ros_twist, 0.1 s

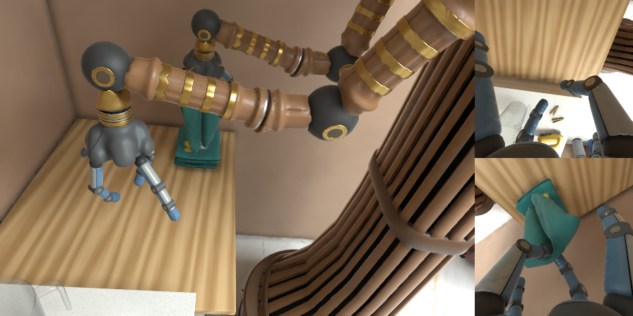R 582 -274 310, 8 -39 -92, 32 -86 40, 4, tips 0 -13 174, 115 0 177, 1 10 172, -116 0 177. L 654 225 313, 0 0 -100, -49 -87 0, 43, tips 0 31 179, 146 0 157, 0 -31 178, -146 0 157. Camera 415 692 827, 1 -77 -63, -99 -10 12

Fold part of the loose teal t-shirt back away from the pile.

right_twist: {linear: {x: 0.017, y: -0.077, z: 0.002}, angular: {x: -0.17, y: -0.16, z: -0.47}}
right_gripper: {position: 0.000}
right_thumb: {thumb_x: 0.000, thumb_y: 0.000, thumb_z: 0.000}
right_index: {index_x: 0.000, index_y: 0.000, index_z: 0.000}
right_middle: {middle_x: 0.000, middle_y: 0.000, middle_z: 0.000}
right_ring: {ring_x: 0.000, ring_y: 0.000, ring_z: 0.000}
left_twist: {linear: {x: 0.000, y: 0.000, z: 0.000}, angular: {x: 0.00, y: 0.00, z: 0.00}}
left_gripper: {position: 0.043}
left_thumb: {thumb_x: 0.000, thumb_y: 0.000, thumb_z: 0.000}
left_index: {index_x: 0.000, index_y: 0.000, index_z: 0.000}
left_middle: {middle_x: 0.000, middle_y: 0.000, middle_z: 0.000}
left_ring: {ring_x: 0.000, ring_y: 0.000, ring_z: 0.000}
